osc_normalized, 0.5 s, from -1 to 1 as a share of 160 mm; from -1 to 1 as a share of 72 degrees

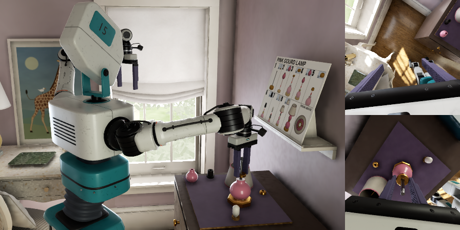R 520 -352 995, -1 0 -100, -99 13 0, 42. L 438 313 1296, 0 0 -100, 0 -100 0, 128. Base. Camera -514 -1009 1544, 67 70 -25, 72 -70 0

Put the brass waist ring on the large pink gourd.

[0.001, -0.001, -0.080, 0.000, 0.000, 0.000, 0.03, 0.000, 0.000, 0.000, 0.000, 0.000, 0.000, -1.00, 0.000, 0.000, 0.000]
